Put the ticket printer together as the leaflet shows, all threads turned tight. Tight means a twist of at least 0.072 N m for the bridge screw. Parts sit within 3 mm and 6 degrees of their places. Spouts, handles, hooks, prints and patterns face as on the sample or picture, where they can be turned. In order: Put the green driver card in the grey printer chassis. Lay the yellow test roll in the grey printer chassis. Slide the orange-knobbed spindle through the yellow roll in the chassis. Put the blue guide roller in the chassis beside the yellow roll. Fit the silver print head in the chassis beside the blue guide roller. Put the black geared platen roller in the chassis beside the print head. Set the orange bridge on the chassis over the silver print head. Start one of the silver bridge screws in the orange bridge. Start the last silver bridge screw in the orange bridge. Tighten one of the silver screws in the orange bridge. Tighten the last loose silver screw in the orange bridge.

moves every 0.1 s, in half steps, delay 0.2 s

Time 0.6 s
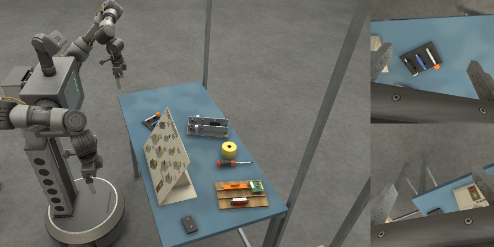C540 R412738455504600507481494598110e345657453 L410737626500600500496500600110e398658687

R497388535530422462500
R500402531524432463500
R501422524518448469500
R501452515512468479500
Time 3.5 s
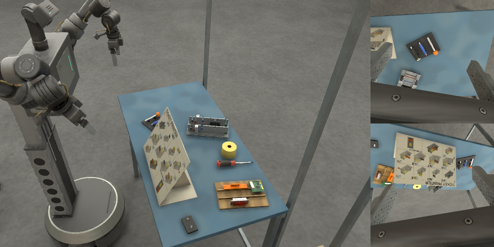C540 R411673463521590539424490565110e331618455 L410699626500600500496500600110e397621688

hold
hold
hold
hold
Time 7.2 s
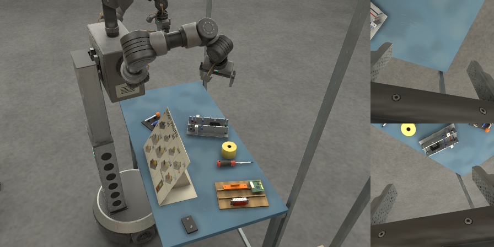C540 R533671527504590544405490530110e462615488 L469697676500600500458500591110e434618729

R559504466484548486500
R570518461481562480472
R573532459483568475500
R573540459487570470500
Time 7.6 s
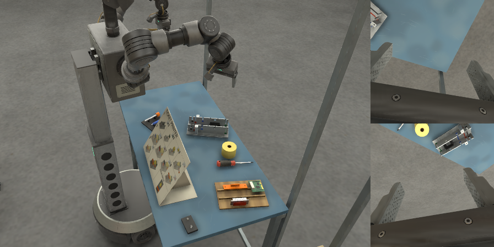C540 R542671522519592534414499551073e463616488 L469697677500600500458500591110e434618729

R570546461493568468500
R568554462496566464500
R564574463499562462500
R558594469504554462500e534562465
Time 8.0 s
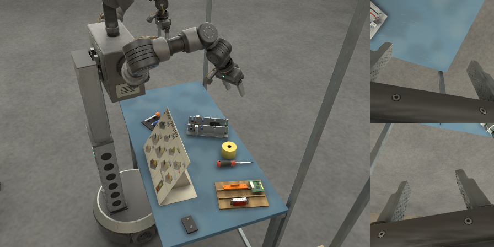C540 R555679514546588512446517583067e465623482 L469697677500600500458500591110e434618729

R547616474506542468500
R538630479505532475500
R527642487504522482500
R518646491503514487500
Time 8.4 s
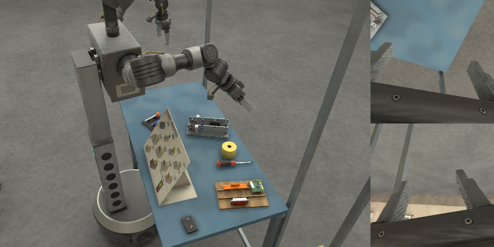C540 R566697508566575495480523595067e472637475 L469697677500600500458500591110e434618729

R511646495
R507646496500504496500 L498500501
R505646497
R504646498501502497500
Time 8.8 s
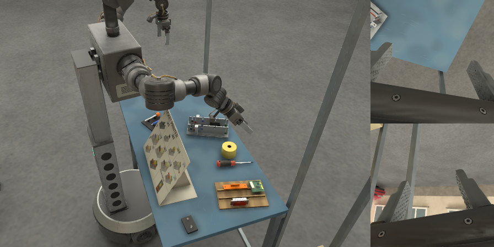C540 R570725506570570490490523597067e480655471 L469697676500600500458500591110e434618729

R505646497
R505646497
R505646497499502498500
R504644496501502497500
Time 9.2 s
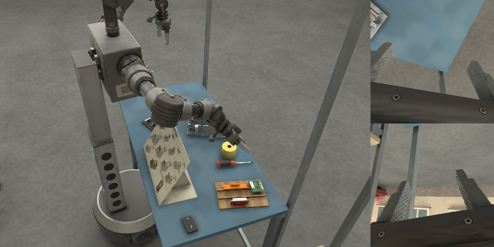C540 R571753505571570490492522597067e487672470 L469697677500600500458500591110e434618729

R504642496501502497500
R504634496
R504608498
R502576499
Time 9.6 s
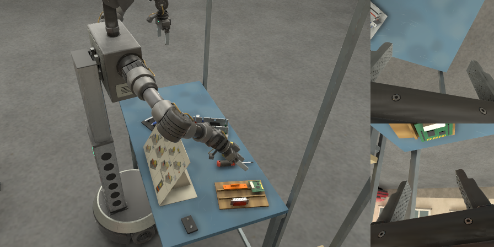C540 R572780504572569489494522597067e491691473 L469697676500600500458500591110e434618729

R503536501
hold
R500500500
hold
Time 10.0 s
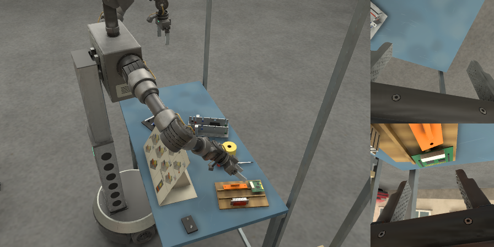C540 R573793504572569489494522597067e492700475 L469697676500600500458500591110e434618729

hold
R511510499
R526526498503500501500
R538542496
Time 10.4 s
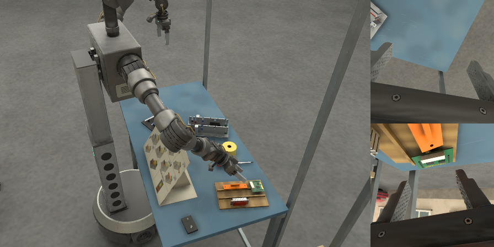C540 R572794504572569489494522597067e492701475 L469697676500600500458500591110e434618729

R543550496503498501500
R540546496
R534538496
R525530496
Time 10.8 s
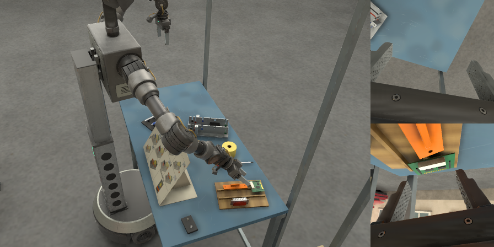C540 R580802503572569490493521598067e494710479 L469697676500600500458500591110e434618729

R521526498
R515516499
R509508500
hold
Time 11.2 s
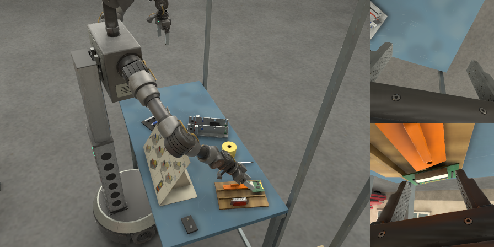C540 R585808503572569491493521598067e495716483 L469697676500600500458500591110e434618729

hold
R497498499500500500469
hold
hold
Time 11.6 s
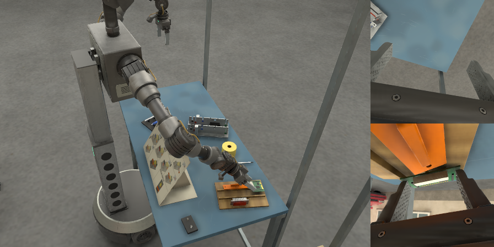C540 R585808503572569491493521598067e495716483 L469697676500600500458500591110e434618729

hold
hold
hold
hold
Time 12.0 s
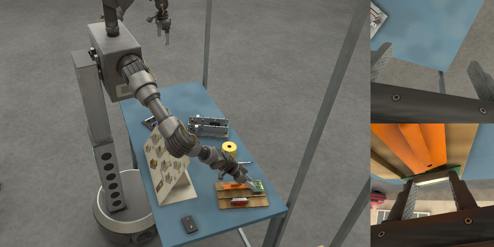C540 R585808503572569491493521598047e495716483 L469697676500600500458500591110e434618729

hold
R499478503
R498454505498498501500
R496430520494494501500
R492424538487488502500
R484418566478478504500
R479416589467468505500
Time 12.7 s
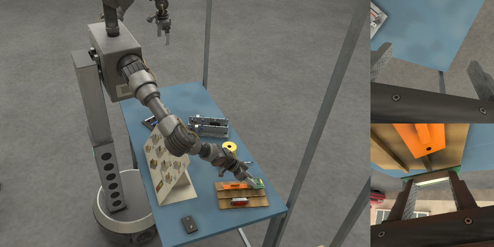C540 R585799505572569491490523597047e495709480 L469697676500600500458500591110e434618729

R476424604456456506500
R478438607447448506500
R478454607441442507500
R477462606437438509500
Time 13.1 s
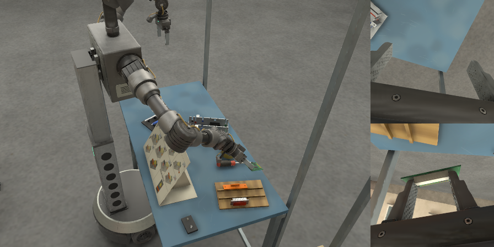C540 R581784521571570491468544584047e498704480 L469697677500600500458500591110e434618729

R476470604436436510500
R477472601435436508500
R475478602433434509500e563538576
R476478599435436508500
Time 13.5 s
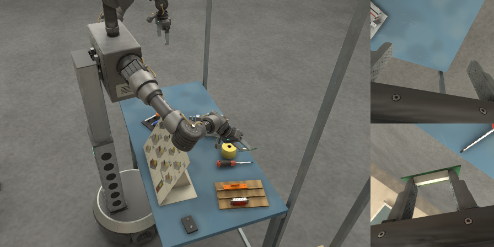C540 R576777541571570491438567541047e505710488 L469697676500600500458500591110e434618729

R483482578448450508500
R490488556464464504500e547514572
R491492540473474504500e549482558
R489494537475476504500e561446559
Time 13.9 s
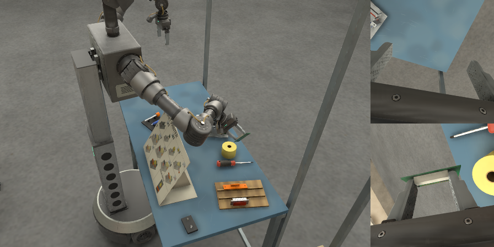C540 R572773558571570492429570488047e516716503 L469697677500600500458500591110e434618729

R489492537475476504500e569418566
R491492540473474504500e569402575
R488490548469470504500e568398596
R487486551465466506500e556404608
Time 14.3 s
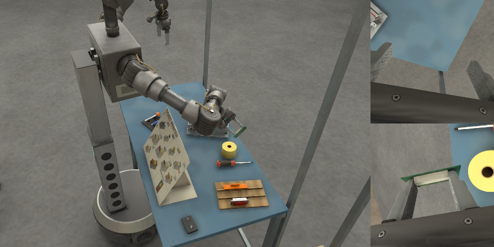C540 R571771566571570492432565465047e528703515 L469697676500600500458500591110e434618729

R485486555461464506500e550414618
R481488570452454506500e540418643
R479490591443444506500e529418675
R475502606438440506500e510432694
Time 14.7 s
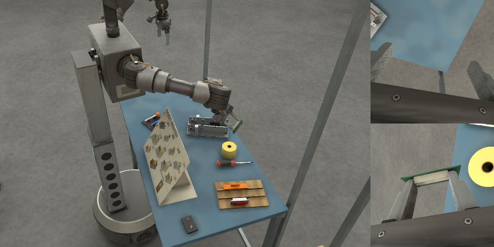C540 R568769576570571492442551436047e538686537 L469697677500600500458500591110e434618729

R473516612439442508500e491450692
R472540610448450508500e479492665
R473556603461460506500e476530631
R478564580475472504500e479552591
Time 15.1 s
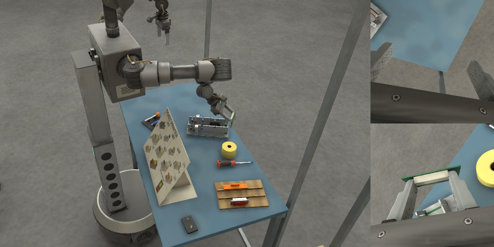C540 R564770596570571491472517406047e538676573 L469697677500600500458500591110e434618729

R485554555486482503500e482546558
R494532528
hold
hold
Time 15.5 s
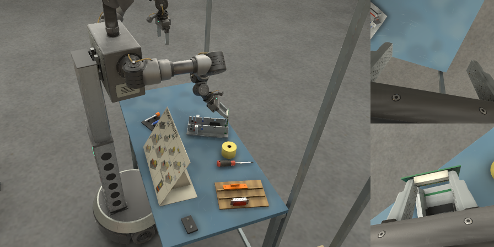C540 R561781610570571492488500401047e535685586 L469697677500600500458500591110e434618729

hold
hold
R499500498502500499500
R499502498504500498500
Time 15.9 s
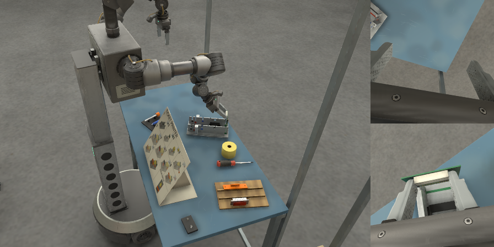C540 R560782611570571492489500401047e535685586 L469697677500600500458500591110e434618729

R498506496506500499500
R498506496508500498500
R500506496508500498500
R500506496508500498500
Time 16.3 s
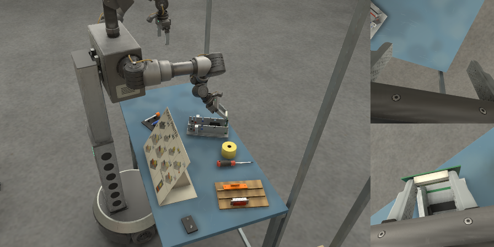C540 R560783611570571494489504401047e535686585 L469697677500600500458500591110e434618729

R499506498506500499500
R499508498506500499500
R500510500
R499512498
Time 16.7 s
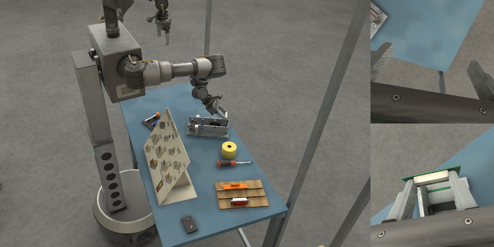C540 R560784610571570498489508401047e536687583 L469697676500600500458500591110e434618729

R500514500
R501516497
R501512497
R500508496
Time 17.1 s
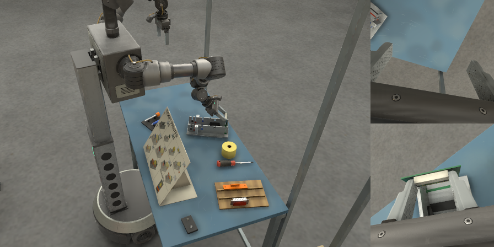C540 R560786610571570498489509401047e536689582 L469697677500600500458500591110e434618729

R499506494
R500508496497500499500
R501512497496500500500
R502514499494500501500
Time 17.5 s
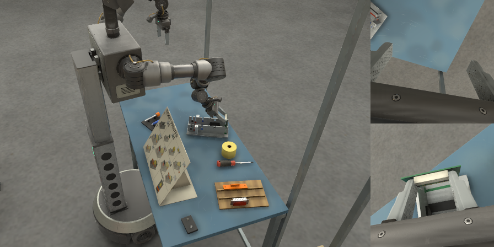C540 R560787609571570498489509401047e536690582 L469697677500600500458500591110e434618729

R503514501492500502500
R501512502492502502500
R502512504492502502500
R502512504494500501500
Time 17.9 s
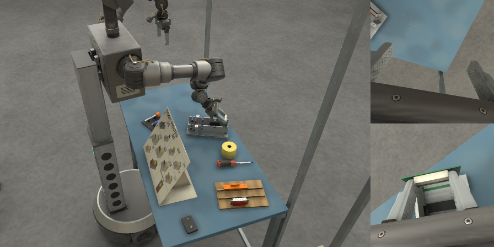C540 R560789610571570495489505401047e535691584 L469697677500600500458500591110e434618729

R502512504494500501500
R502512504496500500500
R501514502
R501514502
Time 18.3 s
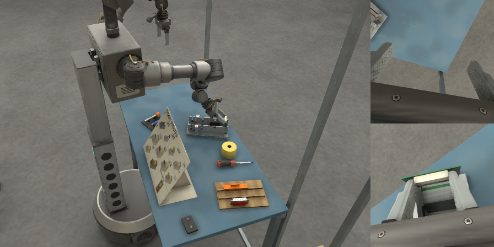C540 R560791610571570492488500401047e534693587 L469697677500600500458500591110e434618729

R501514502
R503514501
R502514499
R502514499
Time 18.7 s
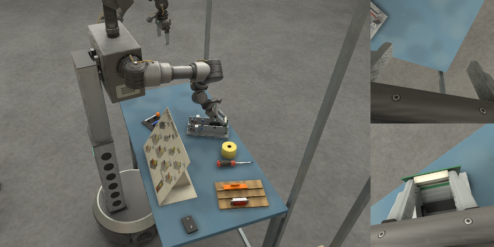C540 R560794611570570492488500401047e534695587 L469697676500600500458500591110e434618729

R502516499e500518491
R501518502e499524489
R503524501e500526487
R503528501
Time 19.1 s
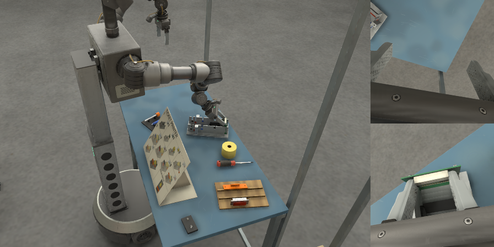C540 R560795611572569492488500401047e533698586 L468697676501600500458500591110e434618729

R503532501
R503538501e500524487
R503542501e500528482
R507506501500500504500e501496497
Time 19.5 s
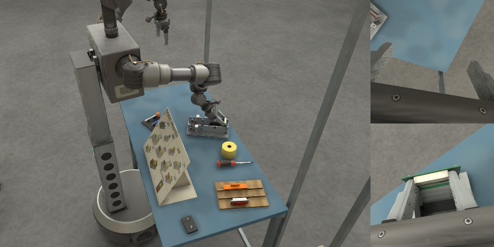C540 R560795611573568492489500401047e533700586 L468697676501600500458500591110e434618729

R504506500e504484503
hold
hold
hold
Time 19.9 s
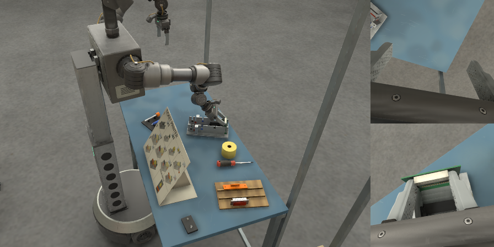C540 R560795611572569492489500401047e533699586 L469697677500600500458500591110e434618729

hold
R502502499500500500500
hold
hold
